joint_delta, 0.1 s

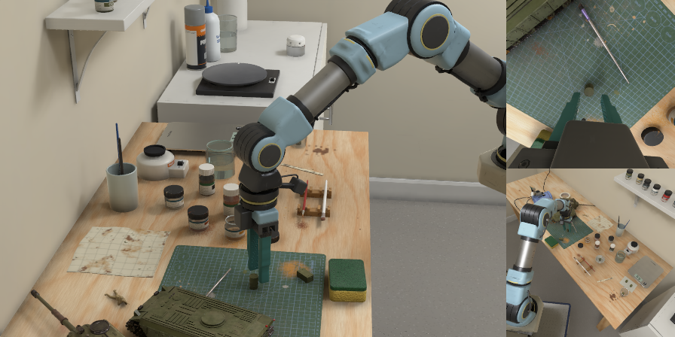R joints 11 49 1 75 -1 56 4, 800 -241 37, 1 0 -100, -23 -97 0, 35. Torso joints 569. Camera 1532 694 822, -55 -71 -44, -79 61 -1

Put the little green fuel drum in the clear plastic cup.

R501491500497500512500500
